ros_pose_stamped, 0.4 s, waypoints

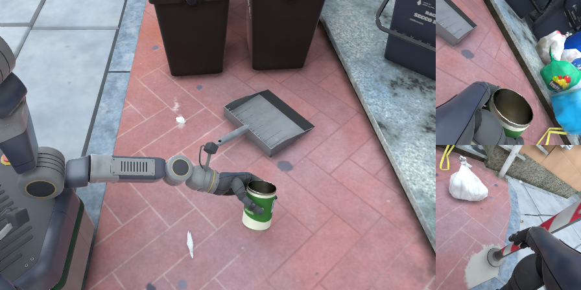R 359 40 310, 0 0 -100, 100 0 0, 96, tips 15 -12 123, 21 106 124, 4 106 125, -13 107 122, -28 104 102. L 441 574 176, 98 7 -20, 15 -89 42, 58, tips 16 -9 124, 21 -81 125, 4 -83 125, -12 -84 122, -27 -88 109. Camera 716 152 1040, -45 43 -79, 70 71 -1
right_pose: {position: {x: 0.3593, y: 0.0404, z: 0.3103}, orientation: {x: -0.707, y: -0.707, z: 0.001, w: 0.000}}
right_gripper: {position: 0.0960}
right_thumb: {thumb_x: 0.0149, thumb_y: -0.0120, thumb_z: 0.1231}
right_index: {index_x: 0.0211, index_y: 0.1056, index_z: 0.1242}
right_middle: {middle_x: 0.0039, middle_y: 0.1063, middle_z: 0.1253}
right_ring: {ring_x: -0.0126, ring_y: 0.1067, ring_z: 0.1216}
right_little: {little_x: -0.0282, little_y: 0.1043, little_z: 0.1022}
left_pose: {position: {x: 0.4408, y: 0.5739, z: 0.1763}, orientation: {x: 0.750, y: 0.197, z: 0.621, w: 0.118}}
left_gripper: {position: 0.0576}
left_thumb: {thumb_x: 0.0158, thumb_y: -0.0094, thumb_z: 0.1240}
left_index: {index_x: 0.0210, index_y: -0.0808, index_z: 0.1247}
left_middle: {middle_x: 0.0038, middle_y: -0.0832, middle_z: 0.1249}
left_ring: {ring_x: -0.0123, ring_y: -0.0845, ring_z: 0.1217}
left_little: {little_x: -0.0274, little_y: -0.0880, little_z: 0.1094}

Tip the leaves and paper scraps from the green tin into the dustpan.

left_pose: {position: {x: 0.4004, y: 0.6536, z: 0.1866}, orientation: {x: 0.695, y: 0.333, z: 0.625, w: 0.126}}
left_gripper: {position: 0.0428}
left_thumb: {thumb_x: 0.0154, thumb_y: -0.0205, thumb_z: 0.1232}
left_index: {index_x: 0.0210, index_y: -0.0770, index_z: 0.1246}
left_middle: {middle_x: 0.0038, middle_y: -0.0811, middle_z: 0.1246}
left_ring: {ring_x: -0.0119, ring_y: -0.0808, ring_z: 0.1217}
left_little: {little_x: -0.0272, little_y: -0.0871, little_z: 0.1095}
